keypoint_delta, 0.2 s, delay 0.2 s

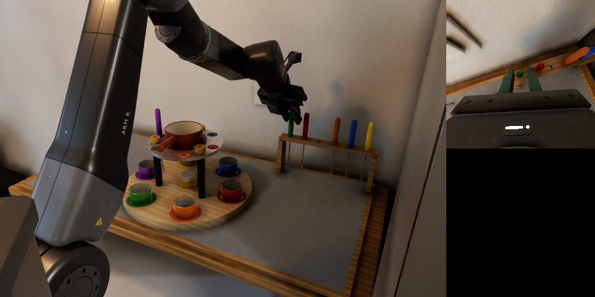R 183 329 900, 42 78 47, 74 0 -67, 25. Base. Camera 511, 0 42 91, 100 1 0

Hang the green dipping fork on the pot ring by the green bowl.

R512494513477523474477524474 B500500500
